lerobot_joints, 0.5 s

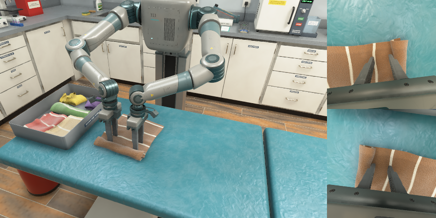R joints 72 18 -93 78 71 -76 -27, 673 -66 17, 8 0 -100, -100 -1 -8, 39. L joints 75 18 -97 77 74 -73 -27, 680 74 18, 8 0 -100, 100 0 8, 46. Torso joints 697. Base. Camera 1352 409 724, -79 -25 -56, -32 95 3
{"right_j1.pos": 72.1, "right_j2.pos": 18.2, "right_j3.pos": -92.7, "right_j4.pos": 78.2, "right_j5.pos": 70.5, "right_j6.pos": -76.3, "right_j7.pos": -27.5, "right_grip.pos": 31, "left_j1.pos": 74.7, "left_j2.pos": 18.3, "left_j3.pos": -96.9, "left_j4.pos": 77.4, "left_j5.pos": 73.5, "left_j6.pos": -73.3, "left_j7.pos": -27.5, "left_grip.pos": 36, "t1.pos": 696.5, "forward.pos": 0.0, "left.pos": 0.0, "turn_left.pos": 0.0}

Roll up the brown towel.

{"right_j1.pos": 74.1, "right_j2.pos": 18.0, "right_j3.pos": -91.5, "right_j4.pos": 77.8, "right_j5.pos": 73.3, "right_j6.pos": -79.0, "right_j7.pos": -28.0, "right_grip.pos": 27, "left_j1.pos": 77.3, "left_j2.pos": 18.1, "left_j3.pos": -96.8, "left_j4.pos": 76.2, "left_j5.pos": 77.6, "left_j6.pos": -75.1, "left_j7.pos": -29.6, "left_grip.pos": 28, "t1.pos": 696.7, "forward.pos": 0.0, "left.pos": -0.1, "turn_left.pos": 0.0}
